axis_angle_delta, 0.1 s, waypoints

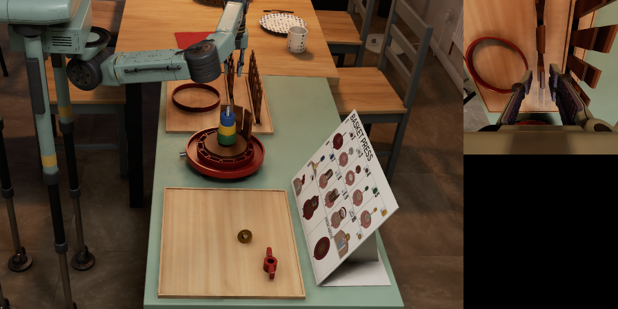R 677 244 124, 0 0 -100, 100 2 0, 31. Base. Camera 525 -1712 1187, 7 80 -59, 100 -4 7

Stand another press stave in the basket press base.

position: 0.0 0.0 -0.7; rotation: 0.76 -0.57 0.29 0.1
base: 0.0 0.0 0.0
